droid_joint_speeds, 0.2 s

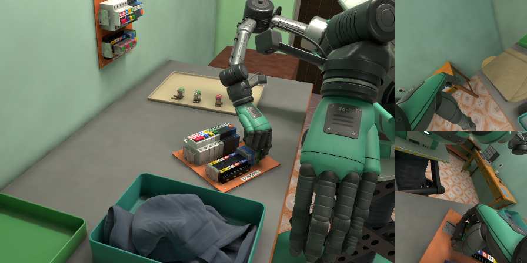R joints 118 36 -113 112 131 -52 -68, 374 2 39, 1 1 -100, -55 84 0, 28, tips 16 16 124, 15 75 125, 6 44 66, -10 42 59, -22 41 53. L joints 130 78 -80 86 55 -111 55, 471 577 326, -1 1 -100, -42 -91 -1, 96, tips 15 12 123, 21 -106 124, 4 -106 125, -13 -107 122, -28 -104 102. Torso joints 168. Base. Camera 641 903 628, -9 -86 -50, -100 8 4

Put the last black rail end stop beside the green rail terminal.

[-0.03, -0.01, -0.01, -0.01, -0.02, 0.01, -0.01, 0.86, 0.000, 0.000, 0.000, 0.000, 0.000, 0.000, 0.000, 0.000, 0.000, 0.000, 0.000, 0.000, 0.000, 0.000, 0.000, 0.00, 0.00, 0.00, 0.00, 0.00, 0.00, 0.00, 0.00, 0.000, 0.000, 0.000, 0.000, 0.000, 0.000, 0.000, 0.000, 0.000, 0.000, 0.000, 0.000, 0.000, 0.000, 0.000, 0.000, 0.000, 0.000, 0.00]
